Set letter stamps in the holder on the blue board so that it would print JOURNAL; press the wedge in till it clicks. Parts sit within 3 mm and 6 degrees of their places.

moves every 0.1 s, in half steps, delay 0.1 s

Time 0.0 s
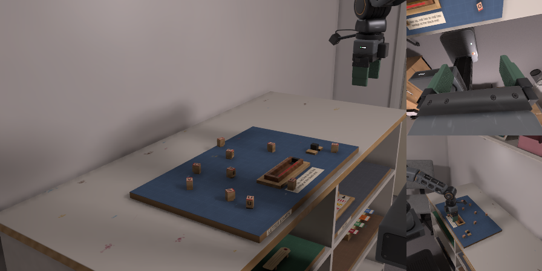C520 R608574558501600500556500583094e627495481

hold
B505500499
B518500497
B533500495
B544500493
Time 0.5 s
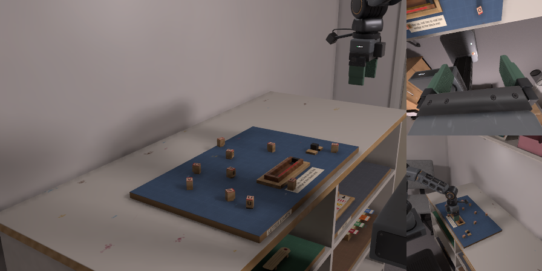C520 R605573561500600500557500582094e624495482

B548500492
B543500493
B531500495
B515500497
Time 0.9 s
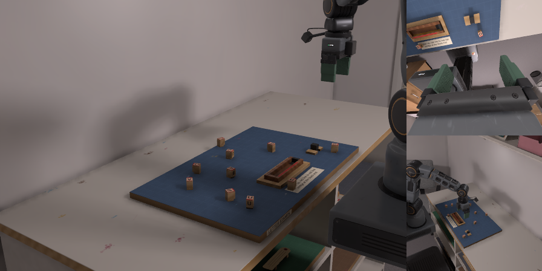C520 R591574573501600500558500581094e609495494

hold
hold
hold
hold
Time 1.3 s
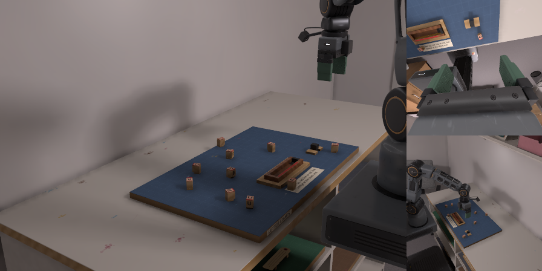C520 R590574574501600500559500581094e606495496

R492502502500500500460 B500500500
R480508506500502500460
R455520514500506500460
R430530520500508500500
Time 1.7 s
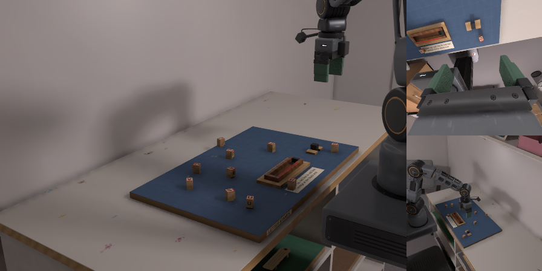C520 R587575575501600500560500580093e605496497

R412542525500510500460
R404550527501512502460
R398554530501512502463
R398556530500512500500
